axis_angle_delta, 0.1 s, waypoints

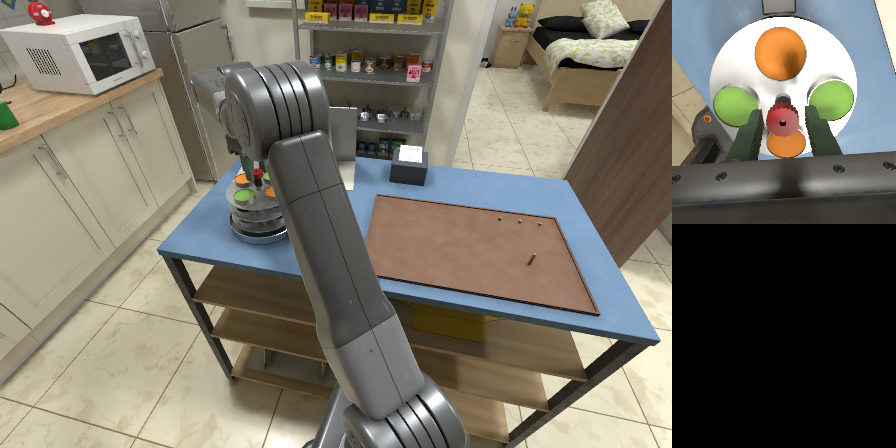R 493 487 174, 0 0 -100, 99 -16 0, 41. Base. Camera -90 34 616, 70 28 -66, 37 -93 0

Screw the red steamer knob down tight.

position: 0.0 0.0 0.0; rotation: 0.00 0.00 1.00 51.8
base: 0.0 -0.1 0.0
